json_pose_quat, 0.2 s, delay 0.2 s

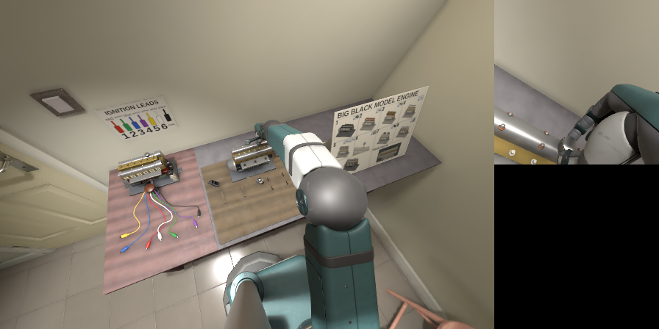R 182 693 1060, -2 2 -100, 23 97 2, 6, tips 15 33 124, 16 62 125, 6 45 80. Base. Head 71 60. Camera -37 236 1709, 17 47 -87, 94 -33 0
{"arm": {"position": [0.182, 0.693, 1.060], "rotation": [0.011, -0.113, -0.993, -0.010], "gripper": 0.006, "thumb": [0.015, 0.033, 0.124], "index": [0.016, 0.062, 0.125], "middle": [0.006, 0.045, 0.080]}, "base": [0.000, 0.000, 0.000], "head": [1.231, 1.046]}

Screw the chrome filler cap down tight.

{"arm": {"position": [0.182, 0.694, 1.061], "rotation": [0.011, -0.112, -0.994, -0.010], "gripper": 0.014, "thumb": [0.013, 0.027, 0.124], "index": [0.018, 0.068, 0.125]}, "head": [1.228, 1.046]}
